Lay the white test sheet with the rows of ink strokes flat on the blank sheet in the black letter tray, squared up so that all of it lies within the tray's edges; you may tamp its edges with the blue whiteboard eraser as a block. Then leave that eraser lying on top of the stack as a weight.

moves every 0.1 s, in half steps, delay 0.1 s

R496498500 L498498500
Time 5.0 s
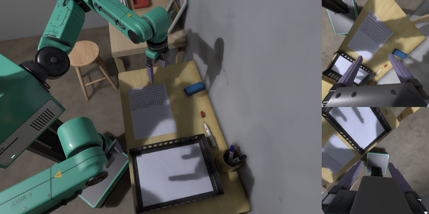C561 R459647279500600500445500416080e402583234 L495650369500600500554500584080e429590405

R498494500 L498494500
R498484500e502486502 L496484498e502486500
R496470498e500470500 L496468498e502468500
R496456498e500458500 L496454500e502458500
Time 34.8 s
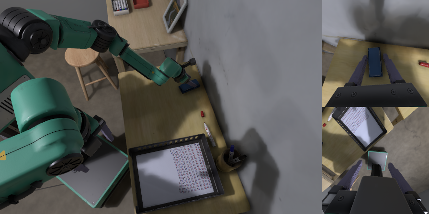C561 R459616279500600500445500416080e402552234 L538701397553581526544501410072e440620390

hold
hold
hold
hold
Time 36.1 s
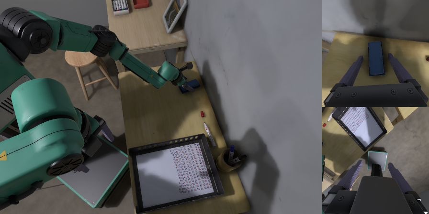C561 R459617279500600500445500416080e402552234 L536709397552581525543501410076e440623386

hold
hold
L496498500500500500460
L496498500500500500460
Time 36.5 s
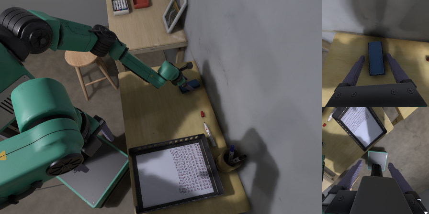C561 R459617279500600500445500416080e402552234 L536709397552581525543501410051e440623387

L496496500500500500461
L498496498
hold
hold
hold
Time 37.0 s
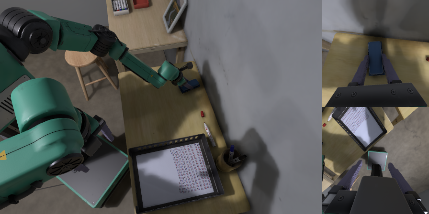C561 R459617279500600500445500416080e402552234 L536709397552582525543501410039e441623387

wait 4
L496498502
hold
hold
hold
L496478494
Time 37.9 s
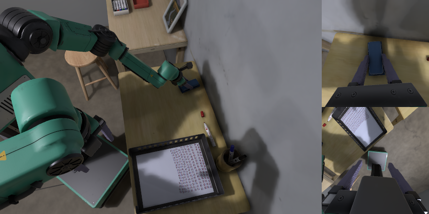C561 R459617279500600500445500416080e402552234 L536709398552582525543501410039e440623387

L494456490
L494428484
L491412474e489454544
L487410456
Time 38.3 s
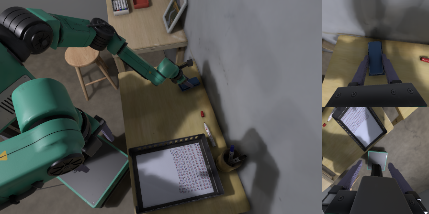C561 R459617279500600500445500416080e402552234 L535699395552581525543501410039e438616395

L482418438
L478444419
R498498498 L475470405
L473488397
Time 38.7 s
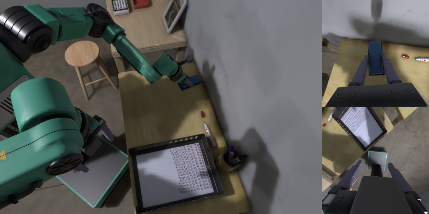C561 R459617279500600500445500416080e402552234 L532685381552581525543501410039e438612397

L473494395
L471496395
L471496395
L471498395
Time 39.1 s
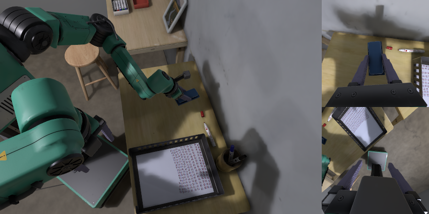C561 R459616279500600500445500416080e402552235 L526684359552581526543501410039e441620390

L473498397e506548438
L473498397
L471498397
L471498397
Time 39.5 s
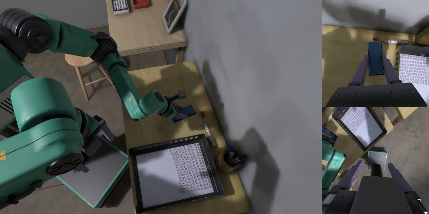C561 R459616279500600500445500416080e402552235 L521684337552581525543501410039e443629376

L471498397
L471498395
L471498395
L471498397498502498500
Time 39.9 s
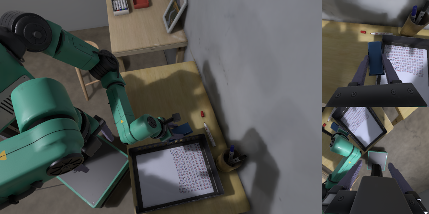C561 R459616279500600500445500416080e402552235 L515684314552581526543501410039e444634359

L471500397
L471508399
L473522405
L480550427
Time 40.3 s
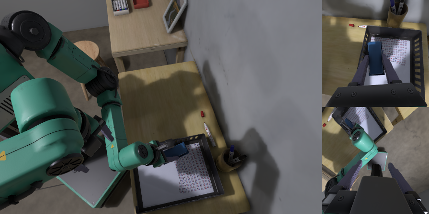C561 R459616279500600500445500416080e402552235 L510685293553581525542500409039e444634341

L485576452
L489582474
L494570488
L496554498
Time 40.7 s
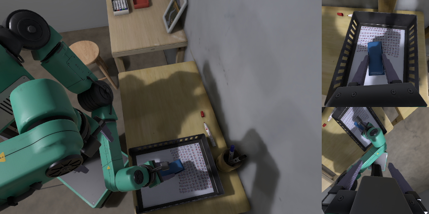C561 R459616279500600500445500416080e402552235 L507700283553581525542501409039e441633330

L498540502
L498522502
hold
hold
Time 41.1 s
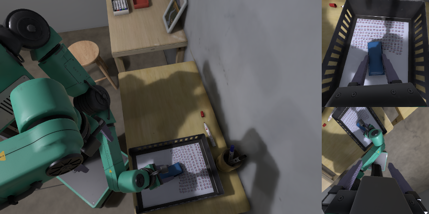C561 R459616279500600500445500416080e402552235 L507708283553581524542500409039e440633327

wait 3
L498498502
hold
hold
L498498502500498500521
hold
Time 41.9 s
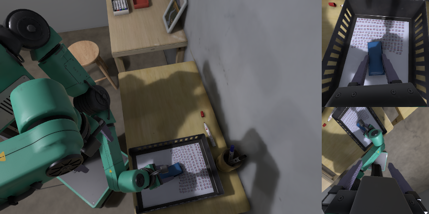C561 R459616279500600500445500416080e402552235 L507708283553581525542500409039e440633327

L498498500
hold
hold
hold
L498488500
